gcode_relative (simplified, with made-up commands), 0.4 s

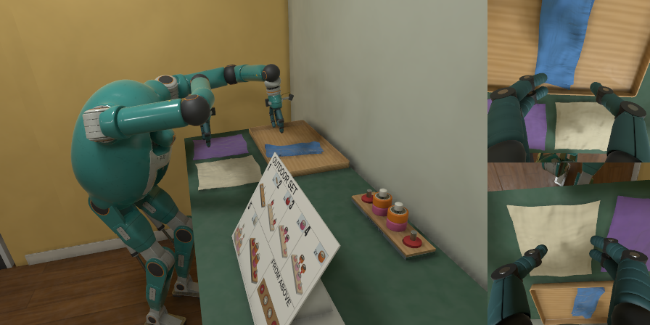R 298 88 146, -1 0 -100, -43 90 0, 65, tips 0 -42 145, 12 40 146, -12 40 146. L 566 264 141, 9 3 -100, 43 -90 1, 65, tips 0 42 145, 12 -40 146, -12 -40 147. Base. Camera 826 -1144 667, -27 86 -43, 96 25 -9

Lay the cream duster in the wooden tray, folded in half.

T1 G91 G1 X-1.4 Y-4.0 Z-2.5 A0.0 B0.0 C0.0 S65.6
T2 G91 G1 X-5.0 Y-9.1 Z0.0 A-0.1 B0.2 C0.0 S65.9
M100 (base) -0.3 0.0 0.0
